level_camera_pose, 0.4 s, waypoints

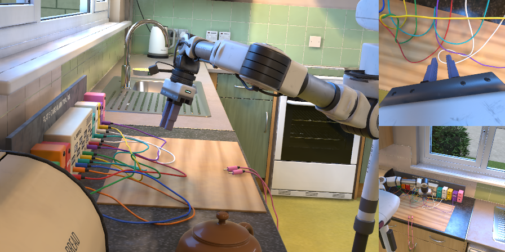R -40 340 1500, -26 96 -12, -45 -1 89, 22. Base. Camera 456, 1 22 98, 100 -7 0
R490585625474596488455499589022 B500500500

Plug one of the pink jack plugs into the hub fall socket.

B459558500
